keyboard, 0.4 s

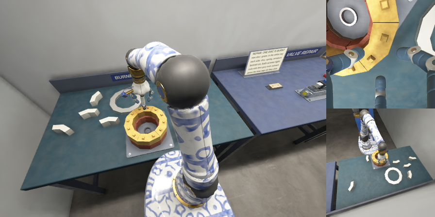R -107 504 444, 0 100 -3, -22 3 98, 54, tips 0 -35 147, 30 17 146, -30 17 147. Base. Camera 654, 0 78 62, 100 0 0

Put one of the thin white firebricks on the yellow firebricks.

> d54 f1 w40 i1 q10 x6 thumb 0 4 0 index -1 -2 0 middle 2 -2 0
